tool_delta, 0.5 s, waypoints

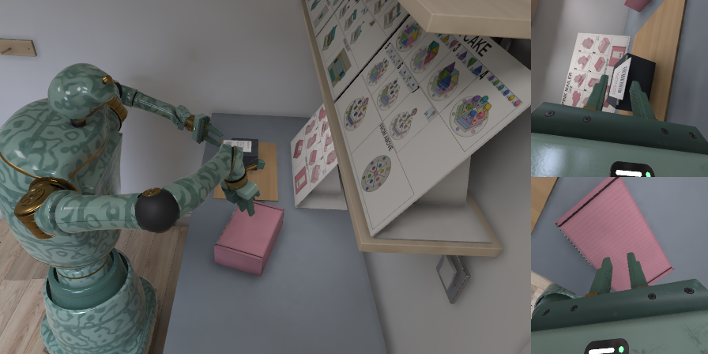R -7 842 890, 25 96 10, 75 -13 -65, 25. L -136 897 1348, 81 13 -58, -17 99 -2, 36. Base. Camera 993, 4 62 78, 100 -6 0

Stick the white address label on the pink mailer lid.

R534543486506511526501 L487507517499500500500 B500500500
